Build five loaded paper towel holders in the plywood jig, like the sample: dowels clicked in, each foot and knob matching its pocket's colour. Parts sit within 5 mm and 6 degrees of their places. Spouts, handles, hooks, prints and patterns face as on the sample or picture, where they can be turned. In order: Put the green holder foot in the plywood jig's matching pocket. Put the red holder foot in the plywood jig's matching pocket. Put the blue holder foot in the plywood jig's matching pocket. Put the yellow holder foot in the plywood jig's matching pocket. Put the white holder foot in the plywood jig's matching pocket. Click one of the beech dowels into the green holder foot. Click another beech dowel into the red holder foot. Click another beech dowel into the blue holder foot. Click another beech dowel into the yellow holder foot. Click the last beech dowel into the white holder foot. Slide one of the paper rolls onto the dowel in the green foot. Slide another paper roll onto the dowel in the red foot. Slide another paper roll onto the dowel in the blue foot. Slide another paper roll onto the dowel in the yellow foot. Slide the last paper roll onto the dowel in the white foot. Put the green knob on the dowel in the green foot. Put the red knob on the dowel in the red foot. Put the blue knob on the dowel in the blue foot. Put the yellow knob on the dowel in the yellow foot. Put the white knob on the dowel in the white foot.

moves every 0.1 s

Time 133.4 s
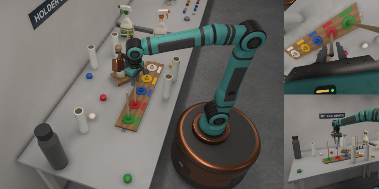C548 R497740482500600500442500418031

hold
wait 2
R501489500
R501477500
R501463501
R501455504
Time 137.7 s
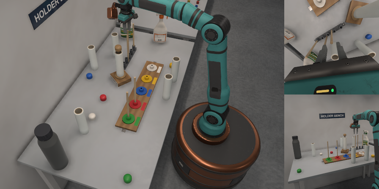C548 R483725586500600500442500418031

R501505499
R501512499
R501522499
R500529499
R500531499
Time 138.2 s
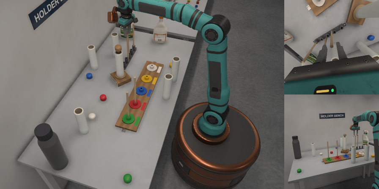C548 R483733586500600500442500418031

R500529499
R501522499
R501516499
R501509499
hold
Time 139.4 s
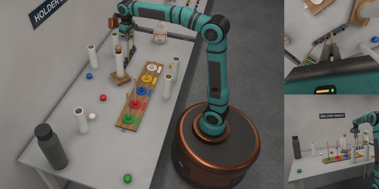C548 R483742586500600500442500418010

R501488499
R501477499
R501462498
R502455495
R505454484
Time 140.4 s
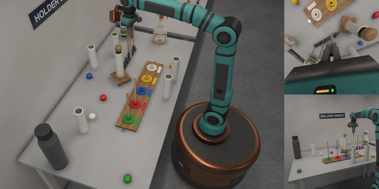C548 R490719564500600500442500418010

R521494436
R521496436
R520498436
R520500436
R520502436
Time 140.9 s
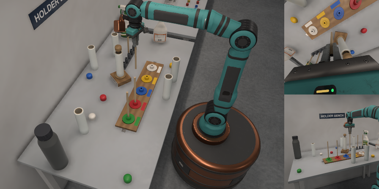C548 R498718536500600501442501418010

R521504437
R520508439
R518512444
R514517459
R509520474
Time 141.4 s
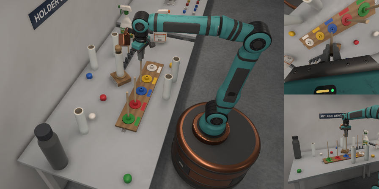C548 R506723512500600501442501418010

R504517489
R502511496
hold
R501501500
hold
hold
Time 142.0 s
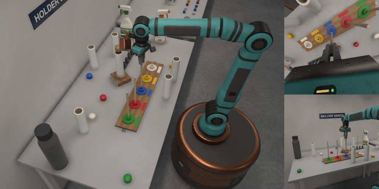C548 R506727510500600500442500418010

hold
hold
R501499501
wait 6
R502505500
R502510500
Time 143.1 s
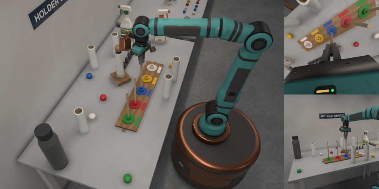C548 R506728510500600500442500418010

R502513500
R501512500
R501511500
R501512500
R501515500
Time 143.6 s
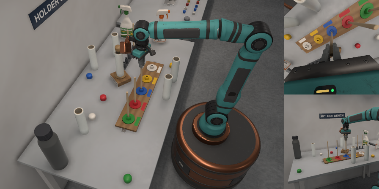C548 R506734510500600500442500418010

R501518500
R501518500
R501516500
R501513499
R501513500
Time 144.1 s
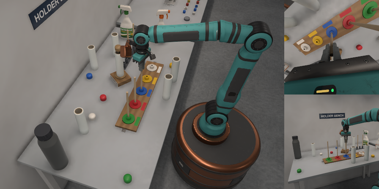C548 R506740510500600500442500418010

hold
hold
R501509500
R501504500
R501500500
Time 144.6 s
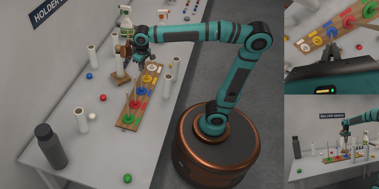C548 R506740510500600500442500418010

R501496500
R501495500
hold
hold
hold
hold
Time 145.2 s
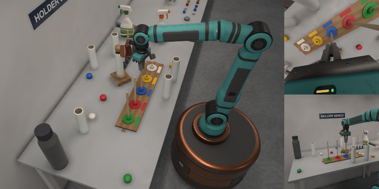C548 R506739510500600500442500418010

R501500499
R501502499
hold
R501501500500500500521
hold
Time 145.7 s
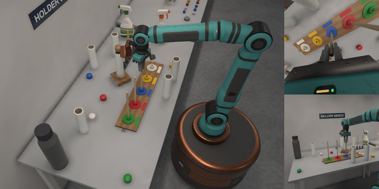C548 R506740510500600500442500418026

hold
hold
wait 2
R501489500
R501477500
R501463500
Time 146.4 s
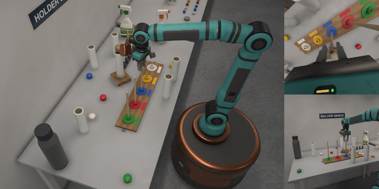C548 R506736510500600500442500418031

R500456503
R496455515
R493461530
R489471546
R486479556
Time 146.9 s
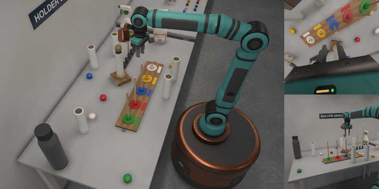C548 R503719522500600500442500418031

R484486562
R484491564
R485494565
R485497565
R484498564
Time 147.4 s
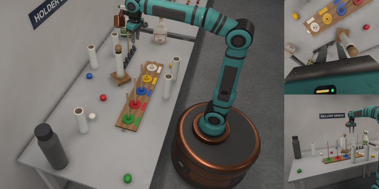C548 R496716550500600499442499418031

R484500564
R484500564
R484501564
R484502564
R484504563
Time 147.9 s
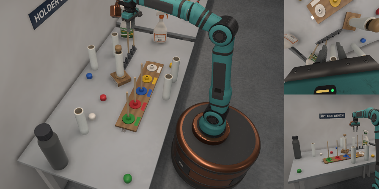C548 R488716579500600499442500418031

R485508561
R486512556
R490516542
R494518525
R498514510
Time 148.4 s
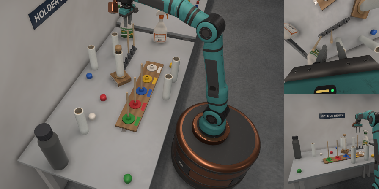C548 R484723599500600499442500418031

R499509502
hold
hold
R501499499
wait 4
R500498498
R500498497
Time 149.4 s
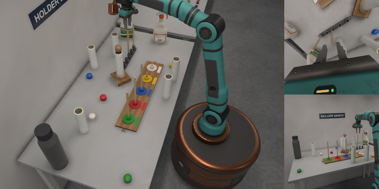C548 R483725599500600500442500418031

hold
R501498498
hold
hold
R501505499
R500512499
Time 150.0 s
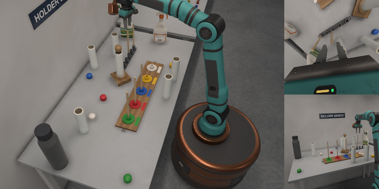C548 R483725599500600500442500418031

R500522499
R500529499
R501531499
R501529499
R501522499
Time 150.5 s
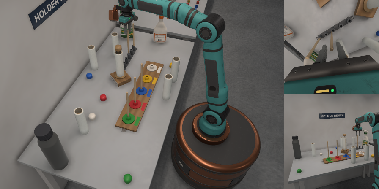C548 R483738599500600500442500418031

R501516498
R501508498
hold
hold
R500499499500500500469
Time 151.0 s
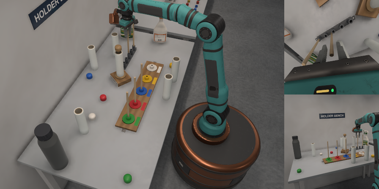C548 R483742599500600500442500418031

hold
hold
hold
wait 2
R501488499
R501476499
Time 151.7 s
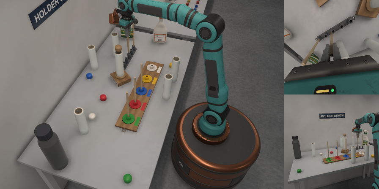C548 R483742599500600500442500418010

R502461498
R503453495
R509452484
R516458471
R524468456
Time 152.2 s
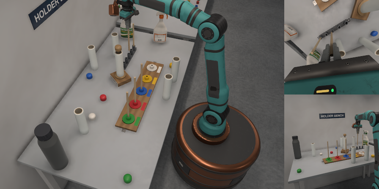C548 R485724594500600500442500418010

R528478447
R531487442
R532492440
R533496440
R533498439
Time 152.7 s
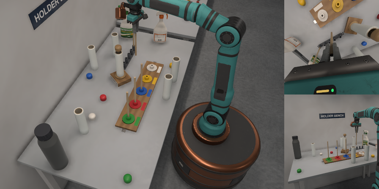C548 R498718570500600500442500418010

R532501440
R532503440
R531507443
R529511447
R522517460
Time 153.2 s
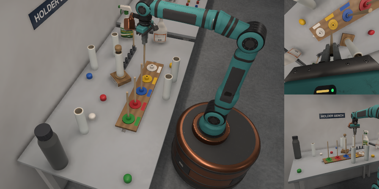C548 R512720544500600500442500418010

R514520475
R507518488
R503512496
hold
hold
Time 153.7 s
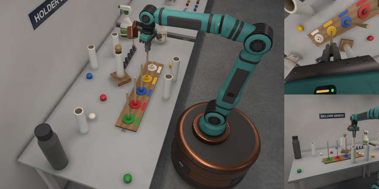C548 R515727538500600500442500418010

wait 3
R501499500
hold
hold
R501499500
hold
hold
R501505500
R501511500
R501514499
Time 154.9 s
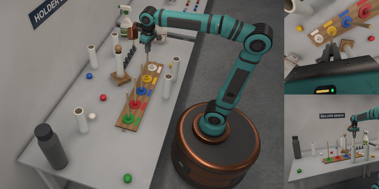C548 R515730538500600500442500418010

R500513499
R501511499
R501512500
R501515500
R501518500
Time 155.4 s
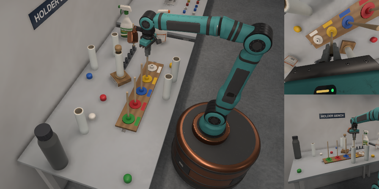C548 R515736538500600500442500418010

R501518500
R501516499
R501513499
R500514500
R500515500
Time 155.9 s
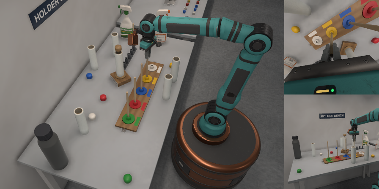C548 R515740538500600500442500418011

R500513500
R501509500
R501504500
R501500500
R501496500
R501495499
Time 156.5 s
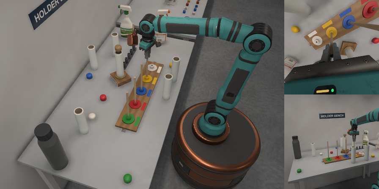C548 R515740538500600500442500418010

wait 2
R501498500
hold
R501499500
R501501500
R501502499
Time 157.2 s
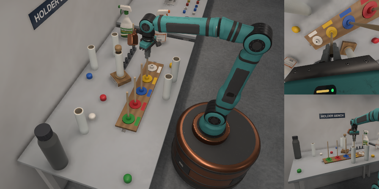C548 R515740538500600500442500418010

hold
R501500499500500500521
hold
hold
hold
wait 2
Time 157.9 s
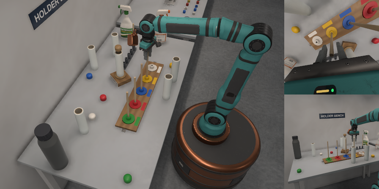C548 R515740538500600500442500418031

R501489500
R500477500
R500462501
R499454504
R496454517
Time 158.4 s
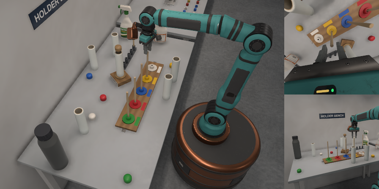C548 R515727539500600500442500418031

R492461533
R487471549
R484480559
R482487564
R482492566
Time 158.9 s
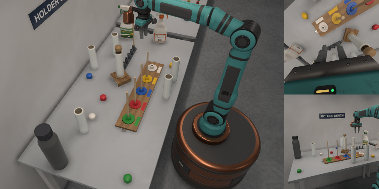C548 R508717561500600499442499418031

R482495566
R482498566
R482499566
R482500566
R482502565
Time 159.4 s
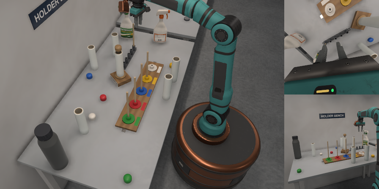C548 R500716591500600499442499418031

R482504564
R482508562
R484511558
R488516544
R492518528
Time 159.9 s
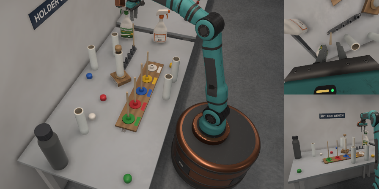C548 R493721616500600499442499418031

R497515512
R499509504
R500504500
hold
hold
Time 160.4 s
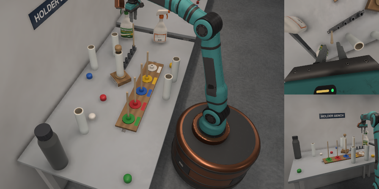C548 R492725619500600500442500418031

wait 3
R501498498
hold
hold
R501504498
R501512498
R501522499
R500529499
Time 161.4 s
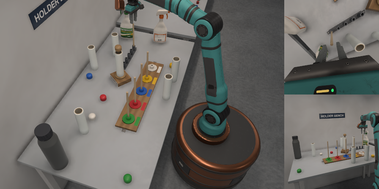C548 R492729618500600500442500418031

R500530499
R500528499
R501522499
R501516499
R501509498
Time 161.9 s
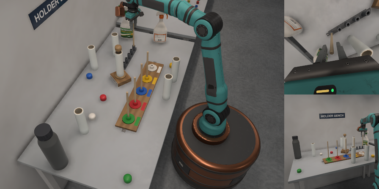C548 R492741618500600500442500418031

hold
hold
R501498499500500500469
hold
hold
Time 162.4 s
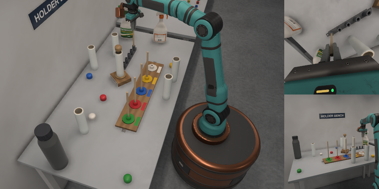C548 R492742618500600500442500418010

hold
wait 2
R501489499
R501478499
R501463499
R502455497
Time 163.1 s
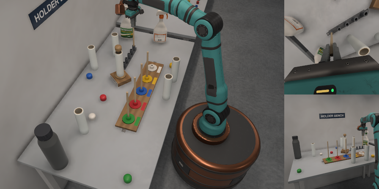C548 R492734618500600500442500418010

R507453488
R514457476
R523467463
R529476454
R533485448
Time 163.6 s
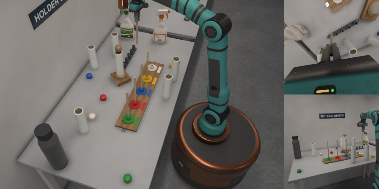C548 R500719605500600500442500418010

R533490445
R534495445
R534499445500500500500
R534501445
R534503445
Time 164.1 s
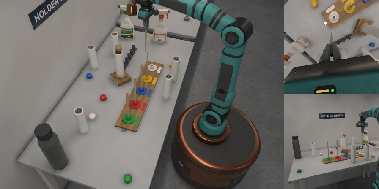C548 R515718581500600500442500418010

R532507448
R529512453
R521518466
R513520480
R506517492
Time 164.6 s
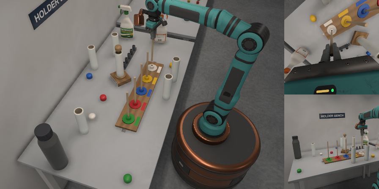C548 R524725565500600500442500418010

R502510497
R501504499
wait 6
R501499500
hold
hold
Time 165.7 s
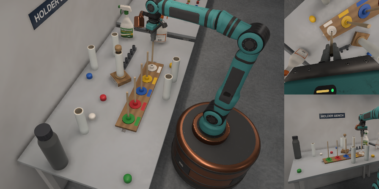C548 R525727565500600500442500418010

hold
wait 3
R501505499
R501510498
R501513498
R501512498
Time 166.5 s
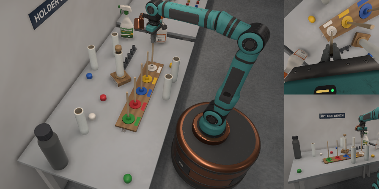C548 R525731565500600500442500418010

R501511499
R501512499
R501515500
R501518499
R501518499
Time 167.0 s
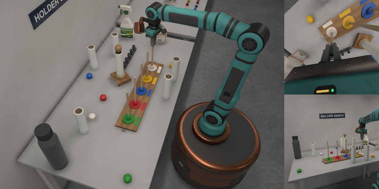C548 R525738565500600500442500418010

R501516499
R501512500
R500513500
hold
hold
